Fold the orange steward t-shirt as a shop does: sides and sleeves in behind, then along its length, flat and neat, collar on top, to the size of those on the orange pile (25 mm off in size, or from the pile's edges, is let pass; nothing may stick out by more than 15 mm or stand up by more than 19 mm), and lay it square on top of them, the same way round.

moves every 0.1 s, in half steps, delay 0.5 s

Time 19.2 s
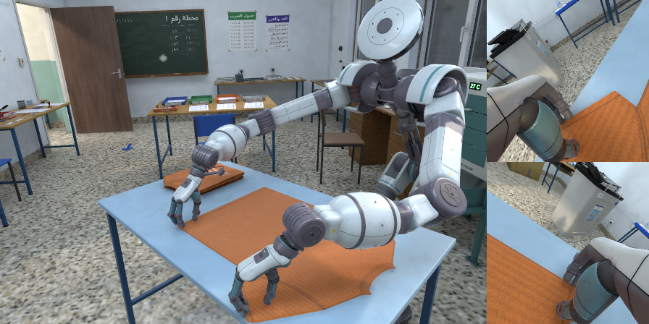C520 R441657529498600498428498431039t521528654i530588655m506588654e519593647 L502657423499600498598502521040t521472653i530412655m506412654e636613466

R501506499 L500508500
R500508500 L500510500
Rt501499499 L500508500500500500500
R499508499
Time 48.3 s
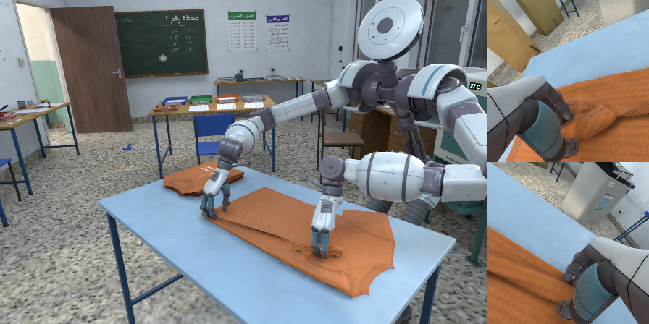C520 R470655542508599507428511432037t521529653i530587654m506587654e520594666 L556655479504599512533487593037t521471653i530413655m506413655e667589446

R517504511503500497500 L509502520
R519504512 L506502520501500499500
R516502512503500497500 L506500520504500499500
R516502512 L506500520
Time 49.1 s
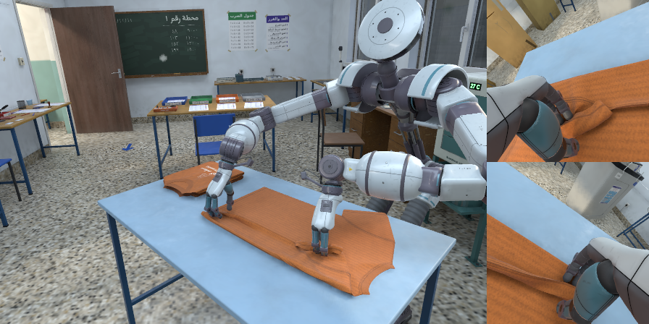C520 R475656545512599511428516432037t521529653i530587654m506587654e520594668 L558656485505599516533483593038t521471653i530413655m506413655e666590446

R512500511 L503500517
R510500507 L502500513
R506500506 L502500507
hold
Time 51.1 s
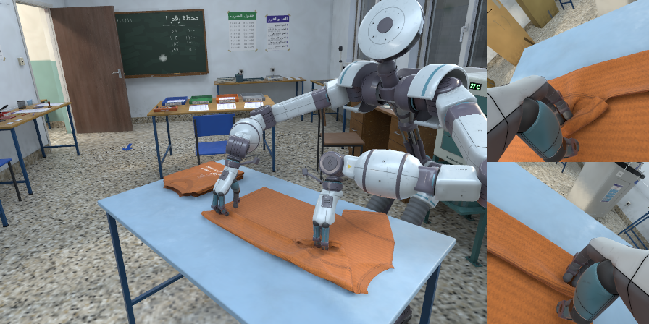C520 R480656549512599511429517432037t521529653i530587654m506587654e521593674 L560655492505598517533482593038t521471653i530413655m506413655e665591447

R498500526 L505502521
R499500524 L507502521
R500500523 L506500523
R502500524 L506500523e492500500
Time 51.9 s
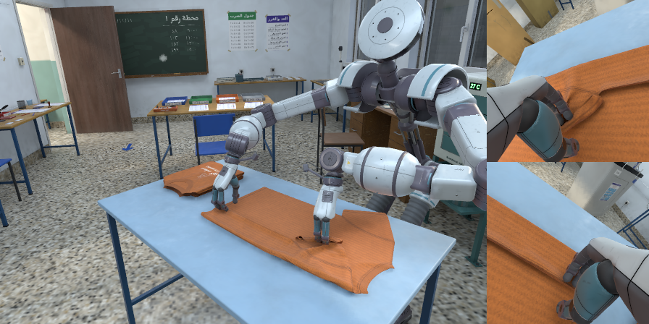C520 R480656559512599511429517432037t521529653i530587654m506587654e523592682 L562654499505598517533482593038t521471653i530413655m506413655e663593447

R507492518499500501500 L506496514497502500500
R507484515497500503500 L506490511497504500500
R506482514497500503500 L506486508496506501500
R504482510 L506486506496504501500
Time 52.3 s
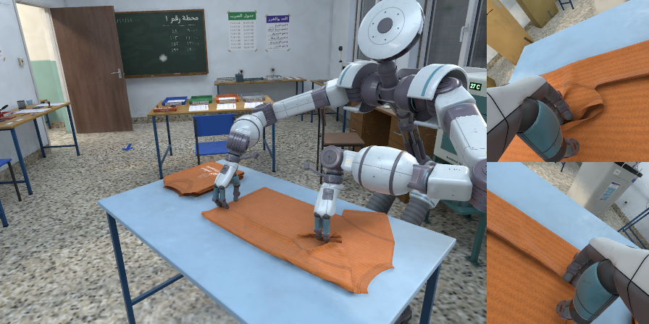C520 R481655564512599511428516432037t521529653i530587654m506587654e524592687 L563654503505598517533483593038t521471653i530413655m506413655e662593448

R504488504499500501500 L503490506
hold
hold
hold
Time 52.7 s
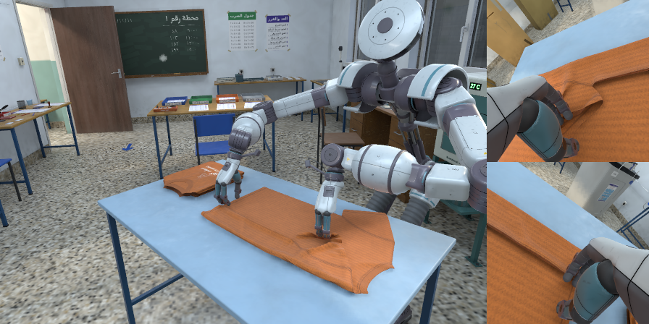C520 R482653567510599510428514432037t521529653i530587654m506587654e525590691 L564653505505599515535484592038t521471653i530413655m506413655e661593448

hold
hold
hold
L500498497500502500500
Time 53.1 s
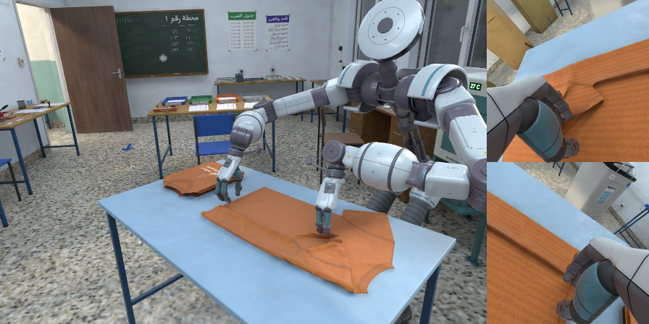C520 R482651567510599509428513432037t521529653i530587654m506587654e525589693 L565651506505599514536486592038t521471653i530413655m506413655e661593448

L500496492
L498492484501504499500
L500488477501506499500
L499484466503510500500
L501484456503512500500e538468484
L502486449504514499500
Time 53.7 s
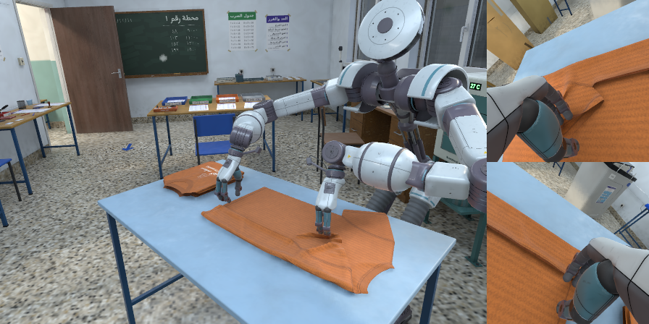C520 R482651567510599509428513432037t521529653i530587654m506587654e525589692 L565651505505599513537486592038t521471653i530413655m506413655e661592448

L503488445504514499500
L503494442503514500500
L506500439501514501500
L509504439501514501500
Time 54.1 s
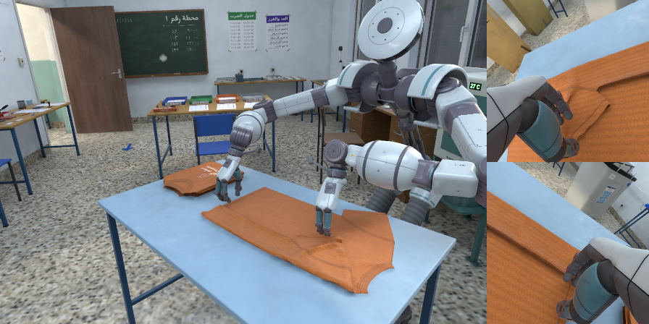C520 R482651567510599509428513432037t521529653i530587654m506587654e525589692 L565648499506599514542484589038t521471653i530413655m506413655e666588445

L510506438501514501500
L507506438499516501500e545476493
L507508438499516501500
L505508443499514501500
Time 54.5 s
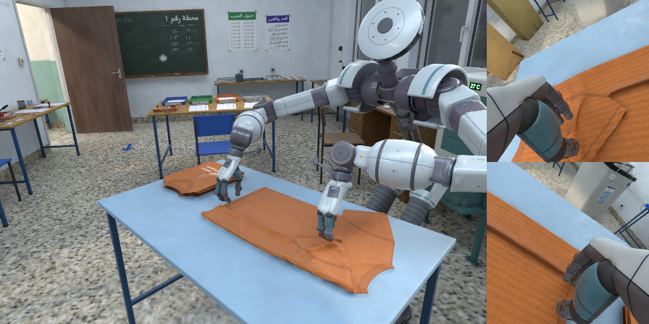C520 R482651567510599509428513432037t521529653i530587654m506587654e525589692 L566647486509598515552482584038t521471653i530413655m506413655e675584443

L505512449501512501500
L502518458501510501500
L499524466
L497528475
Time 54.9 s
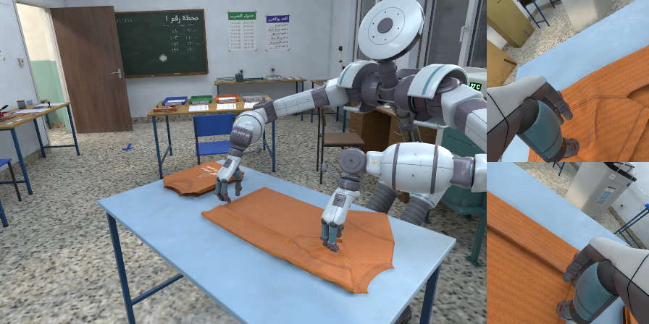C520 R482651567510599509428513432037t521529653i530587654m506587654e525589692 L567648475511598514560483578038t521471653i530413655m506413655e685579442

L497526483
L498520490
L499512496
L497504494
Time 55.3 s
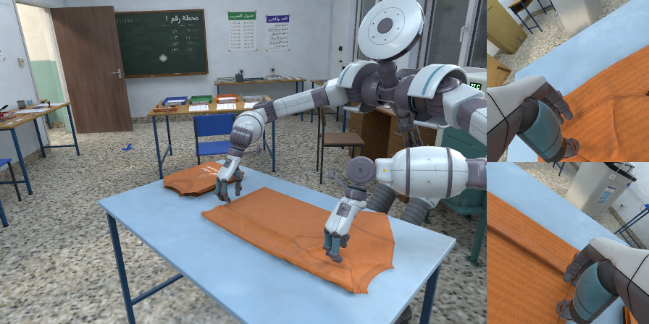C520 R482651567510599509428513432037t521529653i530587654m506587654e525589692 L567652466511598514565482574038t521471653i530413655m506413655e689579442

L496500493
L493498487
L491500483
L491500480
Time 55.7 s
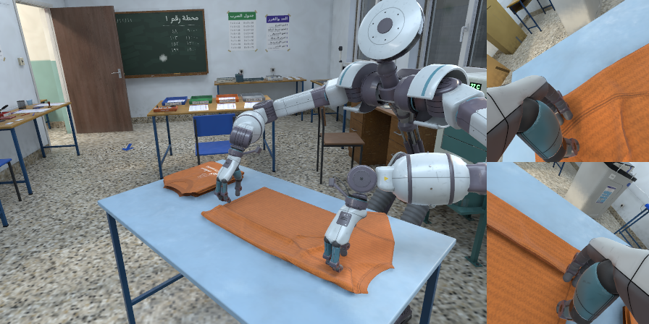C520 R482651567510599509428513432037t521529653i530587654m506587654e525589692 L567656463511598514565482574038t521471653i530413655m506413655e689580442

L491502480
L491500480
L490500479
L491500480e493492499
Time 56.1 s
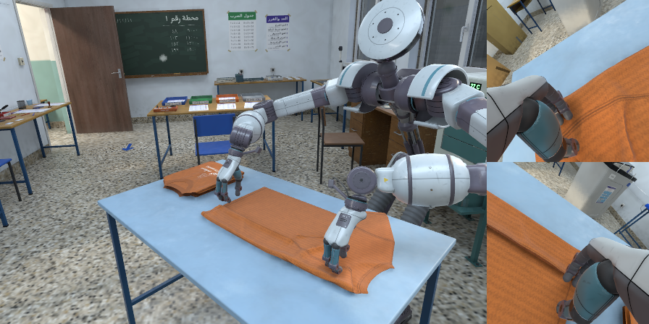C520 R482651567510599509428513432037t521529653i530587654m506587654e525589692 L565656461511598514565482574038t521471653i530413655m506413655e689580442

L490500482
L493500485
L494500489
hold
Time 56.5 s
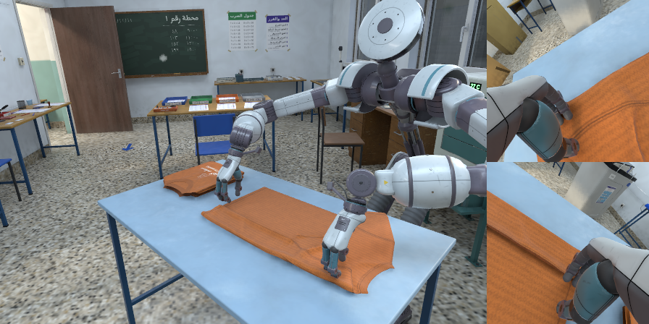C520 R482651567510599509428513432037t521529653i530587654m506587654e525589692 L563656457511598514565482574038t521471653i530413655m506413655e688580442

hold
hold
L500502500499500499500
hold
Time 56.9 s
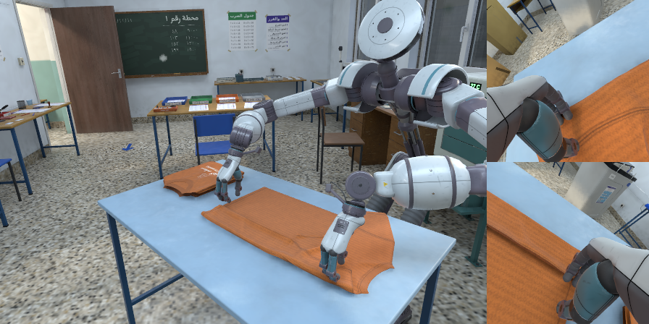C520 R482651567510599509428513432037t521529653i530587654m506587654e525589692 L562656454511598514565482574038t521471653i530413655m506413655e687579442

L499504501497502497500
hold
L499502499497500497500
L499500496
L497502494
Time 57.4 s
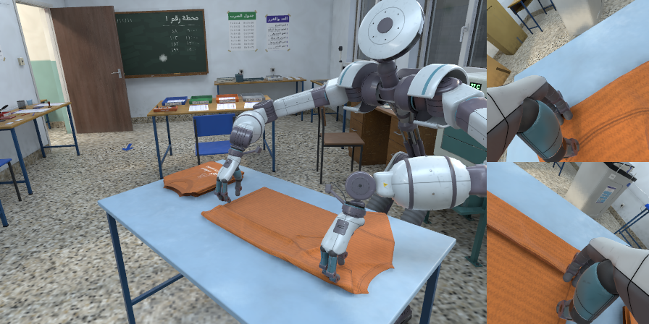C520 R482651567510599509428513432037t521529653i530587654m506587654e525589692 L562656454512598513565482574038t521471653i530413655m506413655e687579442

L496502490
L493500487
L493500487
L494500489
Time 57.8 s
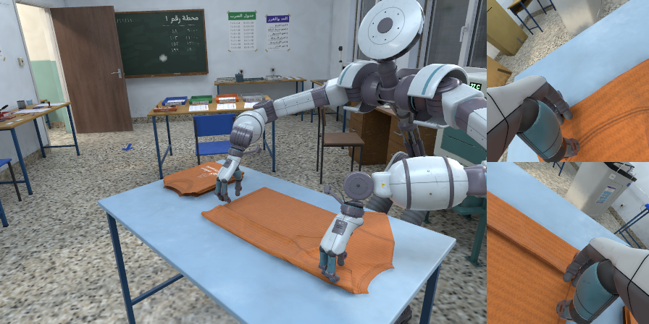C520 R482651567510599509428513432037t521529653i530587654m506587654e525589692 L562656454513598512565483574037t521471653i530413655m506413655e685580442

L496500490
hold
hold
hold
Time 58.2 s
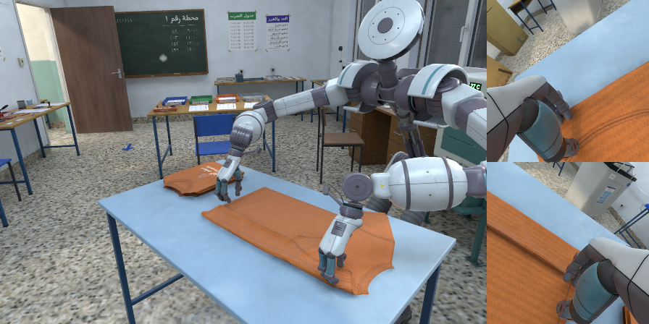C520 R482651567510599509428513432037t521529653i530587654m506587654e525589692 L561656451513598512565483574037t521471653i530413654m506413655e684580442

hold
hold
L499502499
L497502497
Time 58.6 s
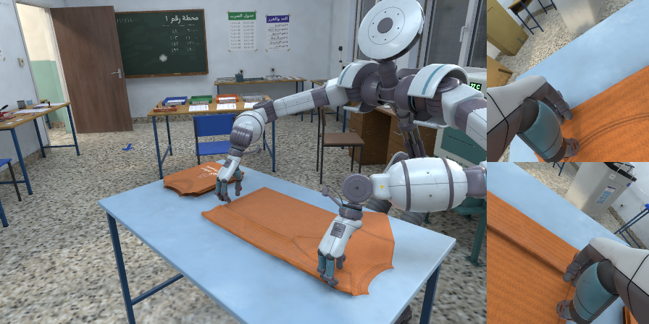C520 R482651567510599509428513432037t521529653i530587654m506587654e525589692 L560656450513598511565483574037t521471653i530413654m506413655e684580442

L496500493i499500500
L494500492
L493500490
L494502492
L494500492i500499501
L496500493
L497496494499500501500i501499500
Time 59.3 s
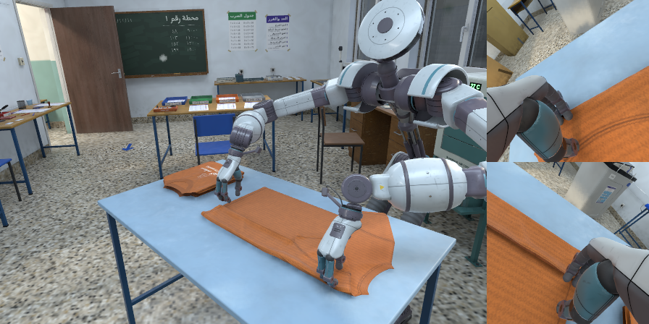C520 R482651567510599509428513432037t521529653i530587654m506587654e525589692 L559656449513598511565483574037t521471653i529414654m506413655e684580442

L499492496497500503500
L499484499497500503500
L499480499497500503500
L500482500497500503500
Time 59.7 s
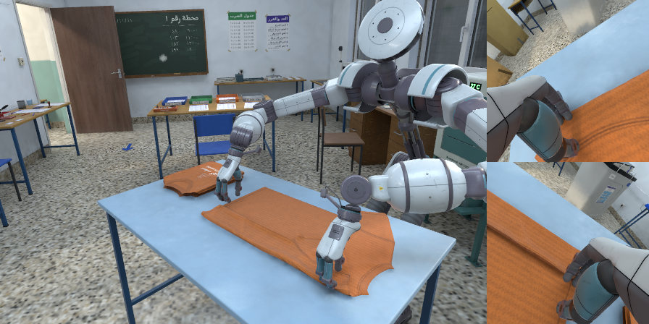C520 R482651567510599509428513432037t521529653i530587654m506587654e525589692 L558657448513598512565483574038t521471653i529413655m506413655e683580442

L500488500
hold
hold
hold
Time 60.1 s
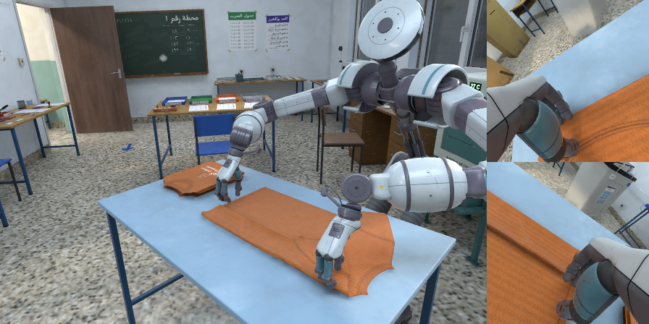C520 R482651567510599509428513432037t521529653i530587654m506587654e525589692 L558654447511599510565485574038t521471653i530413655m506413655e684580442

L500500500
R500498500 L500498500
R499486499e508514497 L499486499e503510506
R499468499e517520494 L497468500499500501500e507518513
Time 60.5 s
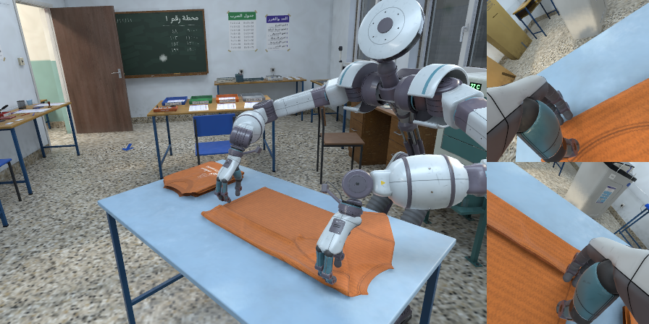C520 R482651567510599509428513432037t521529653i530587654m506587654e525589692 L558652447511599509565486574038t521471653i530413655m506413655e684579442

R499450499499500501500e522514491 L497450500e507514518
R499438499e522502491 L499440499e506506520
R497434500e521494487 L500434497e505498518
R499444499e518488487 L499444499e502492518
R500452500e518482490 L497450500499500501500e502488518
R500456500e518478490 L497456500e502486518
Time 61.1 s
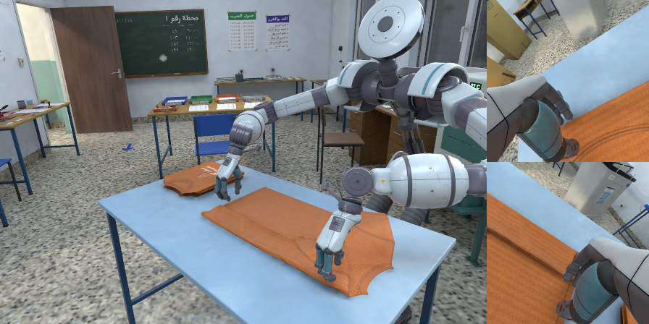C520 R482647567510599509428513432037t521529653i530587654m506587654e528591692 L557648447510599509565487575038t521471653i530413655m506413655e685581444

R501458499e520478488 L500458503e500486520
R503462500e524484487 L503462500e499492524
R503474500e528490485 L503472500500502497500e499500530
R504492501501500499500e531500485 L503492503e498510534
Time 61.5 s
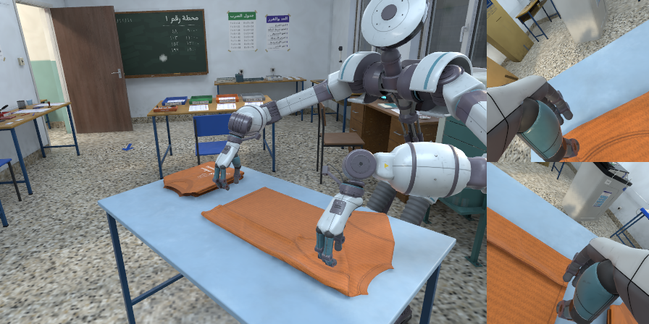C520 R481634567509599508428512432037t521529653i530587654m506587654e531589689 L557635446510599509565487575038t521471653i530413655m506413655e686580447

R503510503e524512487 L503508506500500497500e498520526
L503512503e499518513
hold
hold
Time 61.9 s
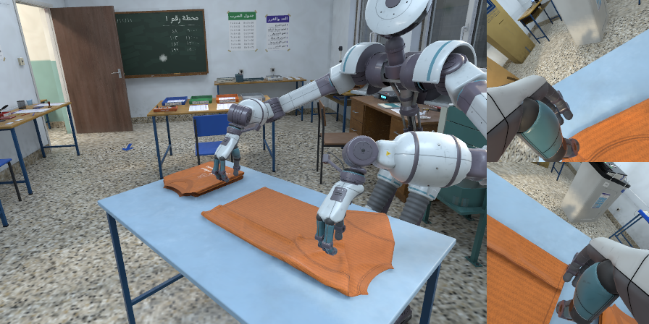C520 R482625567509599508428512432037t521529653i530587654m506587654e536586687 L557627446509599508565488575038t521471653i530413655m506413655e686578452

hold
hold
B492496500
B479489500
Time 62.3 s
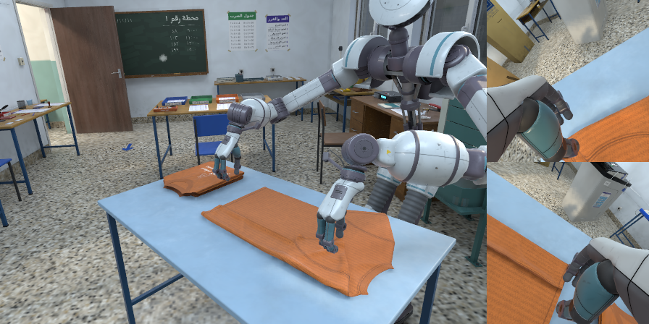C520 R482627567511599509428514432037t521529653i530587654m506587654e539588686 L558628447511599509565486575038t521471653i530413655m506413655e686581455

B464482500
B454477500
B452476500
B457478500
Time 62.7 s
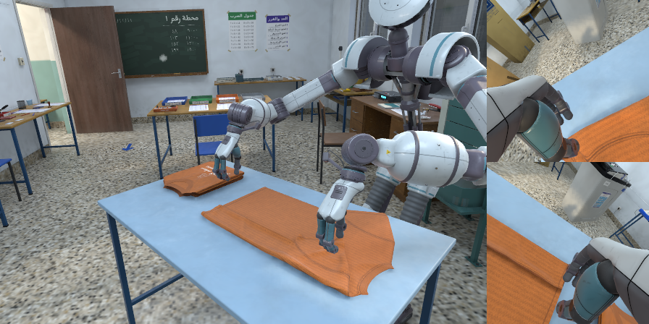C520 R482627567510599509428514432037t521529653i530587654m506587654e540587686 L558628447511599509565486575038t521471653i530413655m506413655e686581456

B470484500
B486493500
hold
hold
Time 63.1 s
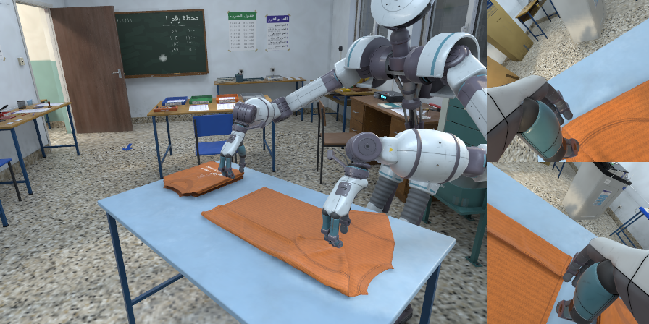C520 R491626581510599509428514432037t521529653i530587654m506587654e550587701 L567627460511599509565486575038t521471653i530413655m506413655e696581471

hold
hold
hold
hold
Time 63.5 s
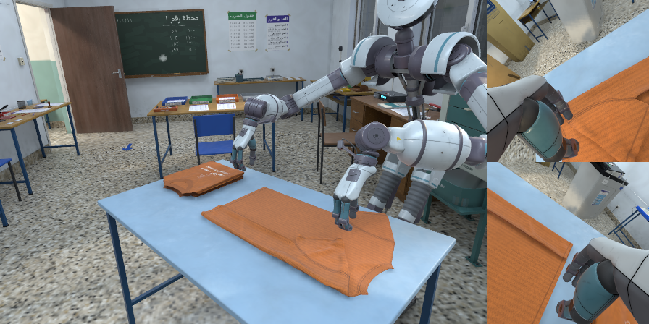C520 R498626592510599508428513432037t521529653i530587654m506587654e555587709 L574626471510599508565487575038t521471653i530413655m506413655e702581479

hold
hold
hold
hold
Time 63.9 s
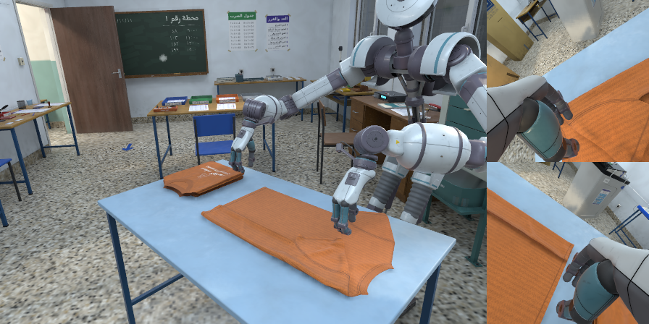C520 R497626590510599509428513432037t521529653i530587654m506587654e555587708 L573627469511599509565486575038t521471653i530413655m506413655e701581478

R501500501t500503500i500497500m500497500 L503498506t500497500i500503500m500504500
R503502503t500505500i500499500m500499500 L504500507t500496500m500501500
R506506503t501512498i500494499m500497499 L510502513500498500500t501487497i500508498m500504498
R507508504499500501500t500501500i500499500m500498500 L516500521499496501500t500499500i500502500m500501500
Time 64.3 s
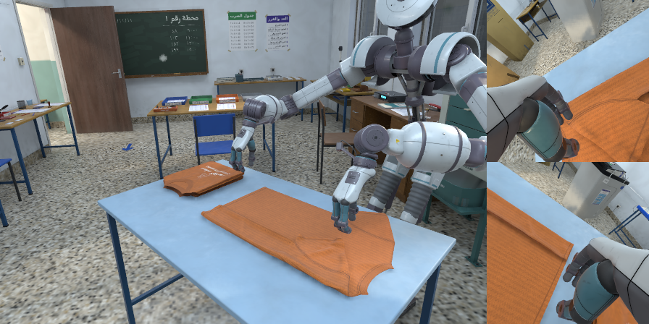C520 R497626590510599509428513432037t521529653i530587654m506587654e555587708 L573627469511599509565486575038t521471653i530413655m506413655e701581478

R510510507t500504499i500497500m500498500 L525500535499494501500t500495499i500504499m500503499
R513514510499500501500t499495501i500501501 L532502547499492501500t499505501i500498501m500499501
R517518511499500501500 L539506557499492501500m500500501
R521522512497500503500 L545508566497490503500t500504501
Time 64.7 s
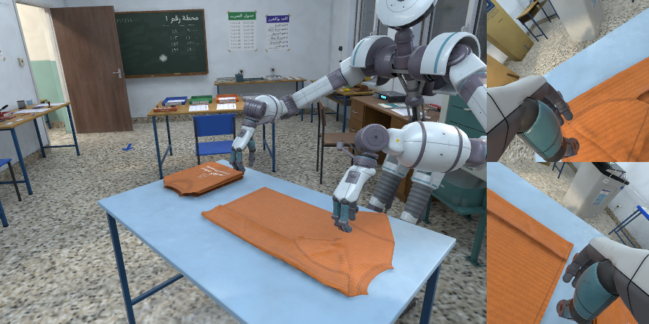C520 R498626590510599509428513432032t521533653i530585654m506585654e555587709 L574627471511599508565487575032t521468653i530415655m506415654e702581478

R521522512 L549510570496490501500
R523524514497500503500 L551512571497490500500e528506505
R523526514 L550516573499488501500e526506505
R522526515497500503500 L549518570499488501500
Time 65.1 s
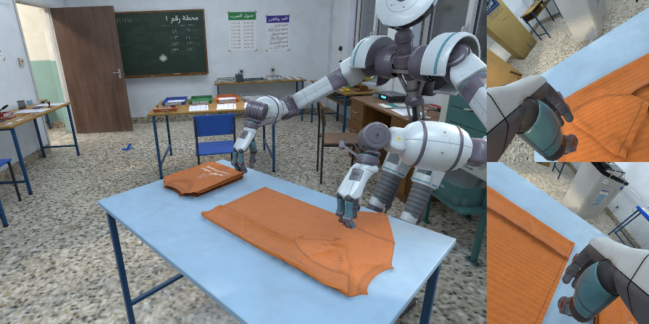C520 R500629592509599508428512432027t521535653i530583655m506583654e557589712 L579628478509599508562488578027t521465652i530418654m506417654e707582479

R523524514 L549520570499488501500
R526524514497500503500 L548520568497490500500
R523524514 L548522568497490500500
R523526514497500503500 L548524568499488501500
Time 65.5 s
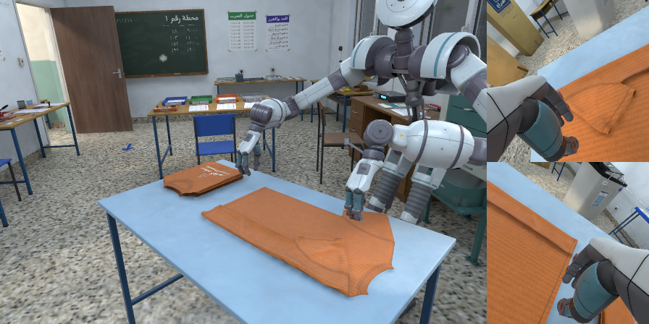C520 R505634594507600506428509432030t521533653i530583655m506583654e560591717 L590630493506600506555492583030t521467653i530417655m506417655e714584480

R523526514497500503500 L547524567499488501500
R524526515 L547526567497488500500e512528517
R523524514499500501500 L547528567496490501500e509528520
R523524514497500503500 L545530566496492501500e509530522
